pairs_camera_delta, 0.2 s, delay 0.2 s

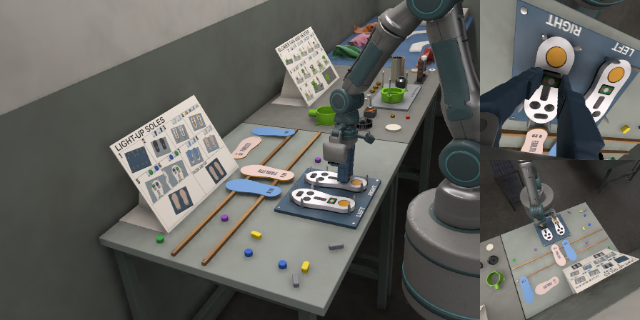R 320 54 1443, 4 93 37, -48 34 -81, 31. Base. Camera 1594, -10 -88 -46

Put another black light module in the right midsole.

position x=+2 y=+4 z=+4 rotation rx=+0.0 ry=+0.0 rz=+0.0 grip=-3 | base forward=+0 left=+0 turn_left=+0.0
